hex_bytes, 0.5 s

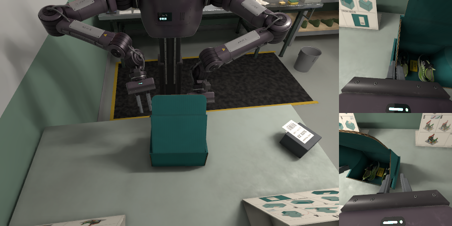R -103 619 565, 20 73 -65, -95 0 -30, 27. L 133 680 554, 4 71 -70, -100 -2 -8, 2. Base. Camera 839, -1 75 66, 100 1 0

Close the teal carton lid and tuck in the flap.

95299D685B137D44A8B2E8048057FE8077FA804FFF800800800
